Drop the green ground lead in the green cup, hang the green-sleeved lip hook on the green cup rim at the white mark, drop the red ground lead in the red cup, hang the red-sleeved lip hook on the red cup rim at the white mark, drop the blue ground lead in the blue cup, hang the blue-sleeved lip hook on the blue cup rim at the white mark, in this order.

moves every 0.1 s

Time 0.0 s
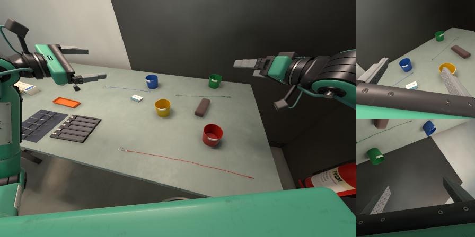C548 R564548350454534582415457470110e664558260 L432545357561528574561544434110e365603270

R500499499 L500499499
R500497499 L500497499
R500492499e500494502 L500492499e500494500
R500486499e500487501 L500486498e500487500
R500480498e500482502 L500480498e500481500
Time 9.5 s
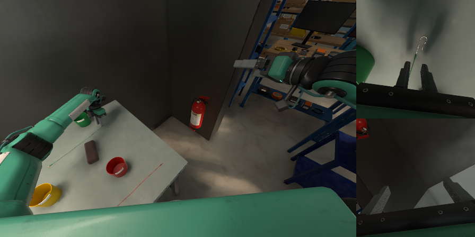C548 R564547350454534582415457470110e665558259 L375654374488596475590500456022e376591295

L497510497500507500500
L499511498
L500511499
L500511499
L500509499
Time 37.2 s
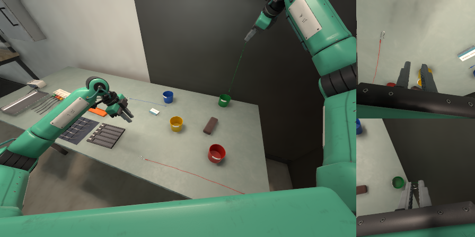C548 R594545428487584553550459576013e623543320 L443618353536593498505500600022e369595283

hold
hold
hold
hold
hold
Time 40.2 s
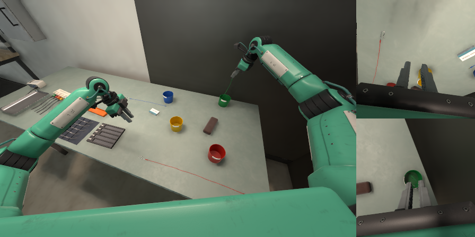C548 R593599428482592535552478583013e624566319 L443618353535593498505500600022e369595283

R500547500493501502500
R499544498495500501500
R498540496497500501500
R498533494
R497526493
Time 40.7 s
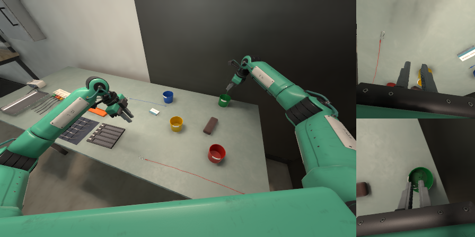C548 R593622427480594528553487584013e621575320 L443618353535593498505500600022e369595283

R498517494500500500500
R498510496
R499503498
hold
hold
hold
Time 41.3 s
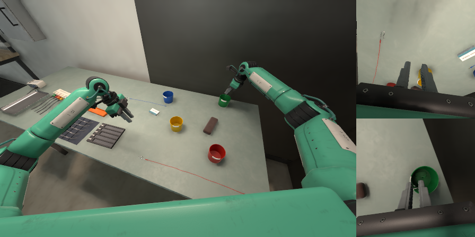C548 R592627426480594527553487584013e621577319 L443618353536593498505500600022e369595283

hold
hold
R501499499
hold
R500498499
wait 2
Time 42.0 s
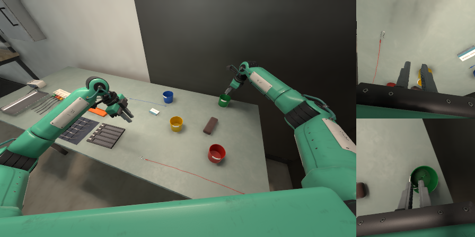C548 R593627426480594527553487584013e621577319 L443618353536593498505500600022e369595283

R498502497
R497507495499500500500
R497514493498499501500
R496518492497499501500
R496518493497500501500
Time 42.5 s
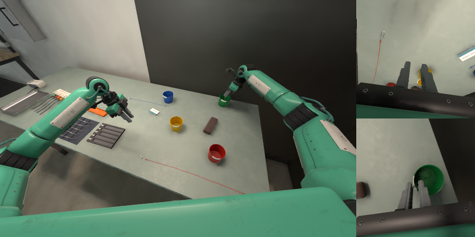C548 R591633424479595525553490584013e621580319 L443618353536593498505500600022e369595283

R497515495498500501500
R498513496498500501500
R499511498
R501510499499500501500
R501510499499500501500
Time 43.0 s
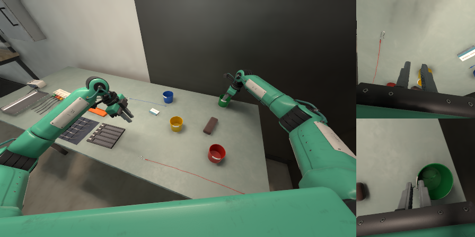C548 R591640423477595521553494585013e619582319 L443618353536593498505500600022e369595283

R500510500498500501500
R500510500
R500507499
R500504498500500500500
hold
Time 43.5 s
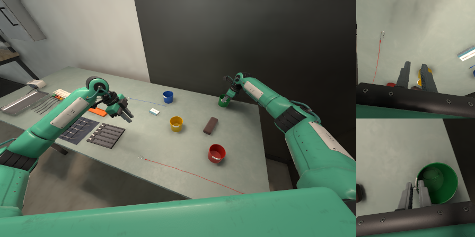C548 R591645423476595520553496585013e616584320 L443618353536593498505500600022e369595283

hold
hold
R500499499500500500510
R500499499500500500509
hold
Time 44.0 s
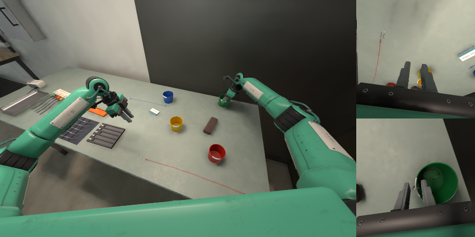C548 R591645423476595519553496585022e616584320 L443618353536593498505500600022e369595283

hold
hold
R500498498
R500495498
R500490499
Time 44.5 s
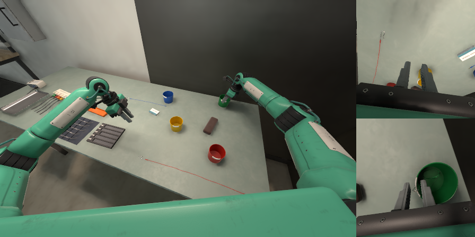C548 R591645423476595519553496585022e616584320 L443618353536593498505500600022e369595283

R500481499
R500471499
R501462497500499499500
R501456493502497498500
R501455486503494495508
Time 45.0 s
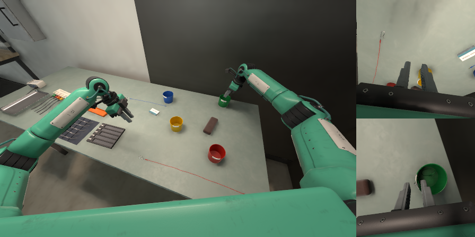C548 R591629422477595520551494586022e620578319 L443618353536593498505500600022e369595283

R503457479505490492500 L500499498
R504463473507485489500
R505473467507482486500
R505482465507481485500
R504492469506483487500
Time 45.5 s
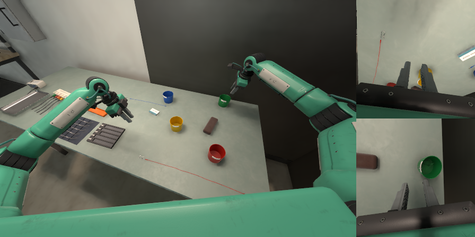C548 R593612408492596527523475594030e636571309 L443618353536593498505500600022e369595283

R503498476504487490500
R502500485502492493500
R501500491500496496500
R500499496500498498500
hold
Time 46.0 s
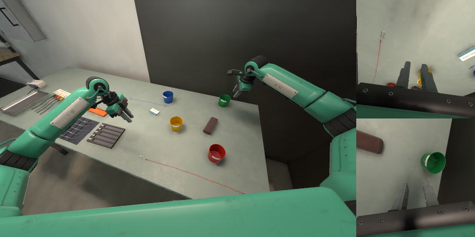C548 R594612401499595531507470595030e641570304 L443618353536593498505500600022e369595283

hold
hold
B497501498
B489504492
B476509483
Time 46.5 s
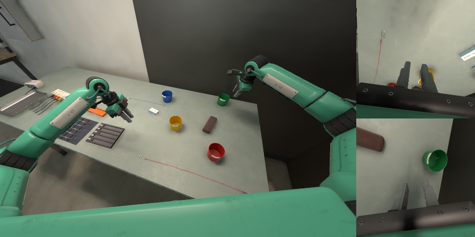C548 R594613400499595530507470595030e640570304 L443618352535593498505500600022e368595282

B463514473
B453518465
B446520460
B443522457
B443522457
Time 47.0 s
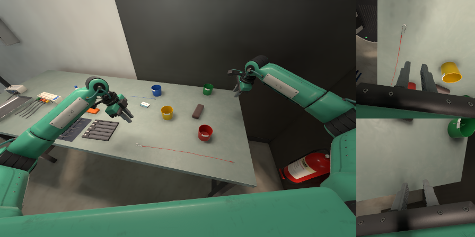C548 R594612401499595531507469595030e640570310 L443618353535594498505500600022e368595284

B447521459
B454518465
B463514472
B475509482
B489504491
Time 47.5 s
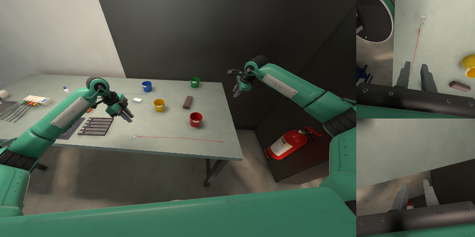C548 R594612402499595531507469595030e640570307 L443618354535593499505500600022e369595286

hold
hold
hold
hold
hold
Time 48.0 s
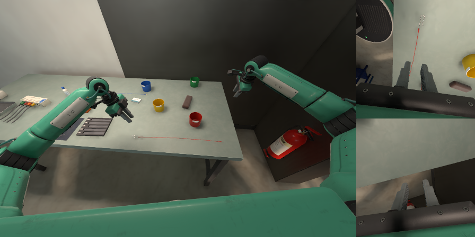C548 R594612401499595531507469595030e641570304 L443618353535593498505500600022e369595283

hold
hold
hold
hold
hold
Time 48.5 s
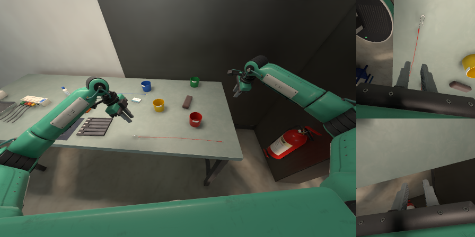C548 R594612401499595531507470595030e641570304 L443618353535593498505500600022e369595283

R500498493500500501500 L500503498
R499499487500501502500 L500509499
R499500476500501503500 L501518498
R498501466499502504500 L501526498
R498501455499502506500 L501536498
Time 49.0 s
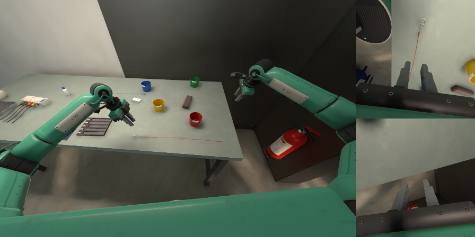C548 R594612390495595530510470595030e646570297 L443627353536593498505500600022e369598282

R497501448499503508500 L501544498
R498500451498503507500 L501547498
R498500460498502506500 L500545498
R498501472 L500540499
R498500483499500503500 L499532500
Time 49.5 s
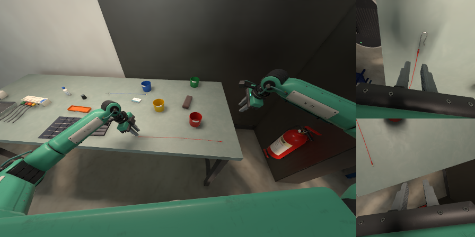C548 R593613370487595529516473595030e656568281 L444651353536593498505500600022e371606278

R498500492 L499521499
L499512499
R500499498 L500505499
hold
hold
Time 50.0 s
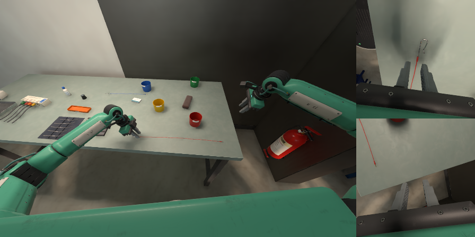C548 R593613368485595528517474595030e657568279 L444656353536593498505500600022e372608276

R499499499 L499499499
L499500499
L500505501500496500500
L502510503500494500500
L501512502500495500500
L500511500
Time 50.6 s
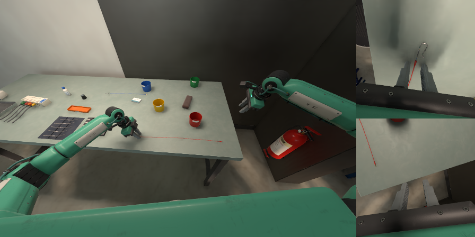C548 R593613368485595528517474595030e657568279 L444660354536593500498500600022e373610276

L500509499
L500506498
hold
L500505498
hold
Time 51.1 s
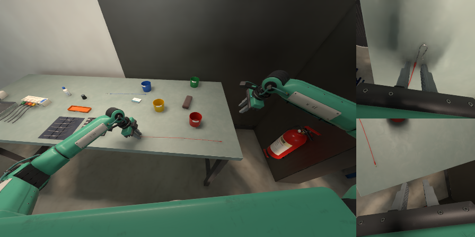C548 R593613369485595528517474595030e657568280 L444661355536593501498500600022e373610276

hold
L500501499500500500496
L500502498
L500502498500501499496
hold
L500502498500500500496
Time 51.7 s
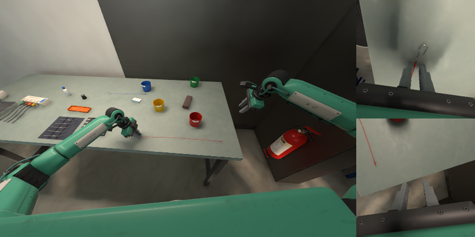C548 R593613368485595528517474595030e657568280 L444660354536593501499500600015e373610276

hold
L500502499500500500497
hold
L500502499500500500497
hold
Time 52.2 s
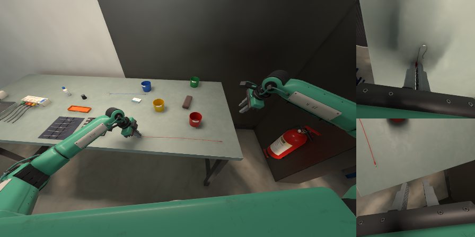C548 R593613368485595528517474595030e657568280 L444660355536593501498500600003e373610276

L500502498500500500497
hold
hold
L500502499500500500505
hold
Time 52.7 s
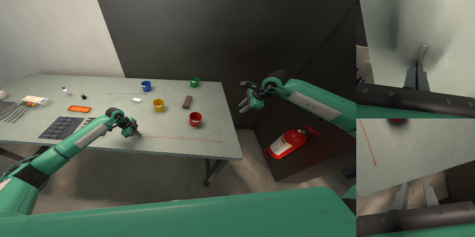C548 R593613368485595528517474595030e657568280 L444660354536593501498500600003e373610276

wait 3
L500497498
L502490498
L509476499500502499500
L518464498501504499500
L530455497503508498500
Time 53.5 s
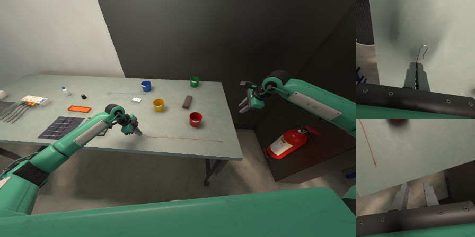C548 R593613368485595528517474595030e657568279 L448652354537593500501499600003e373608278

L541450497505513497500
L548447497508519496500
L551448496510523495500
L553447495511526494500
L553448495512528493500
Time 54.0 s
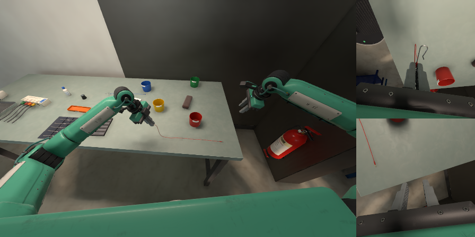C548 R593613368485595528517474595030e657568279 L473625352543590500535483592003e383604293

L552448496514528493500
L552448496515527493500
L553447495515527493500
L552448495515527493500
L552448495516527492500
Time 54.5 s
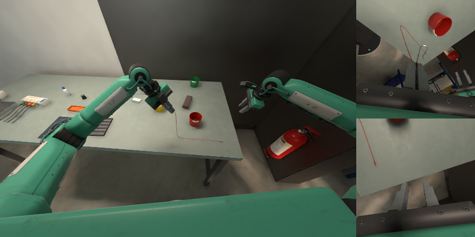C548 R593613368485595528517474595030e657568279 L501597350553585498571457556003e400595310

L552447495517526492500
L552447495518525492500
L552447495519524492500
L552447495519524492500
L552447495519524492500e548472516
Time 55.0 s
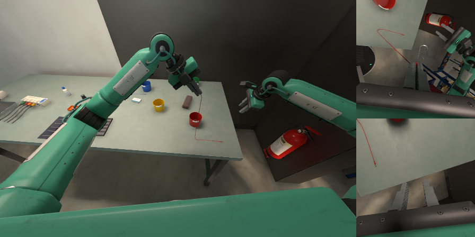C548 R592613368485595528517474595030e657568279 L530570348563578497578437501003e423580323

L551447495520524492500e550470513
L547448496521523492500
L541447500521522491500
L533447503522521491500
L523447508522521491500
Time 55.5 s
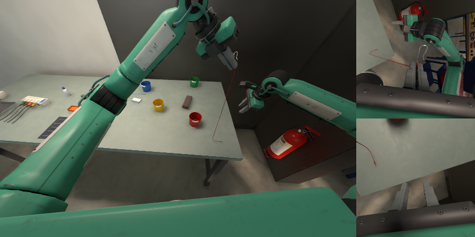C548 R592613368485595528517474595030e656568279 L554542348572570495557438446003e445563328

L515447512523521491500
L506447517524520491500
L498448520524519492500e516470497
L491450522524519492500
L488455522525519491500
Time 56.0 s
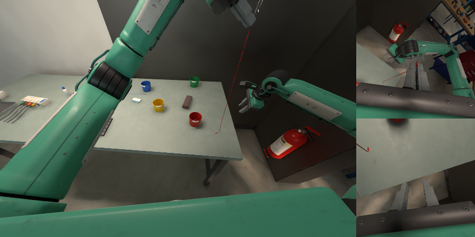C548 R592613368485595528517474595030e656568279 L557515357579561494521463409003e454545327

L484464523525518491500
L480476523524516492500
L476487524521513493500
L472494523516510494500
L470499523511507496500
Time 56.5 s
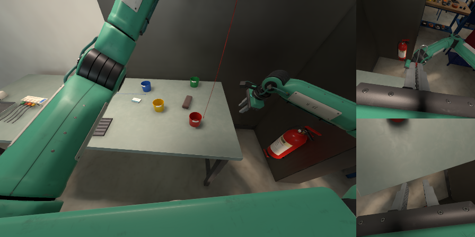C548 R592613368485595528517474595030e656568279 L547503371585552493492501400003e452539326

L470500522507504498500
L473499518
L478499514
L484500510
L489500506
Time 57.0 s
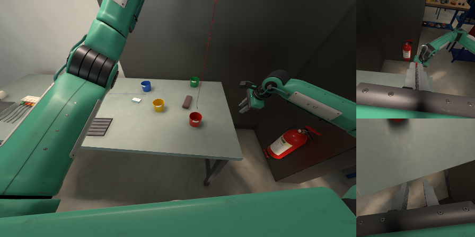C548 R592613368485595528517474595030e657568279 L534503381586551493488507401003e447537326

L493499502
L496499500
hold
hold
hold
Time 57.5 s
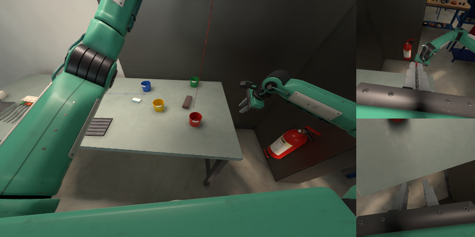C548 R592613368485595528517474595030e656568279 L533503382586551493488507401003e447537326

hold
hold
hold
L498499497
hold
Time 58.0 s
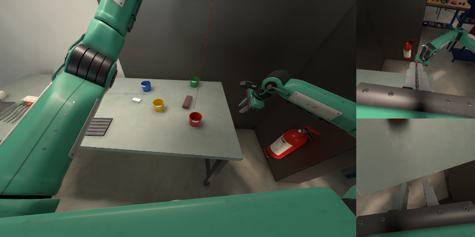C548 R592613368485595528517474595030e656568279 L533503382586551493488507401003e447537326

L498499498
hold
hold
hold
hold
